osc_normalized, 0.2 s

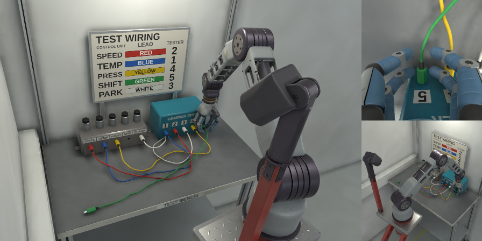R 787 -197 55, -3 0 -100, 11 99 0, 25, tips 18 -20 147, 18 21 147, -18 20 147, -18 -20 147. Base. Camera -124 626 905, 67 -49 -56, -53 -84 10

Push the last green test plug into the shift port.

[-0.088, 0.034, 0.132, 0.000, 0.001, 0.007, 0.57, 0.001, -0.008, 0.002, 0.000, 0.010, 0.002, 0.000, 0.011, 0.001, 0.000, 0.000, 0.000, 0.000, 0.000, 0.000]
